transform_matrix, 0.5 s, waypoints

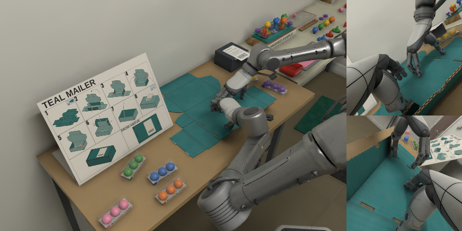R 618 -59 14, 12 1 -99, 13 99 3, 104, tips 8 -13 132, 23 111 135, 5 111 134, -11 113 131. L 564 58 50, 39 -11 -91, -87 26 -41, 59, tips 13 -14 134, 25 -89 136, 6 -89 135, -11 -91 131. Base. Camera -4 819 916, 55 -49 -68, -66 -75 0
right matrix: -0.984 0.128 0.125 0.618 0.131 0.991 0.015 -0.059 -0.122 0.031 -0.992 0.014; gripper: 0.104; thumb: 0.008 -0.013 0.132; index: 0.023 0.111 0.135; middle: 0.005 0.111 0.134; ring: -0.011 0.113 0.131
left matrix: -0.285 -0.874 0.394 0.564 -0.958 0.263 -0.112 0.058 -0.006 -0.410 -0.912 0.050; gripper: 0.059; thumb: 0.013 -0.014 0.134; index: 0.025 -0.089 0.136; middle: 0.006 -0.089 0.135; ring: -0.011 -0.091 0.131
base: 0.000 0.000 0.000

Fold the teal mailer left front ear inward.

right matrix: -0.987 0.120 0.107 0.614 0.121 0.993 0.006 -0.061 -0.105 0.019 -0.994 -0.003; thumb: 0.008 -0.009 0.133; index: 0.025 0.111 0.135; middle: 0.007 0.111 0.135
left matrix: -0.285 -0.875 0.392 0.573 -0.958 0.262 -0.113 0.060 -0.004 -0.408 -0.913 0.058; gripper: 0.061; thumb: 0.013 -0.012 0.134; index: 0.025 -0.090 0.135; middle: 0.006 -0.090 0.135; ring: -0.011 -0.090 0.131
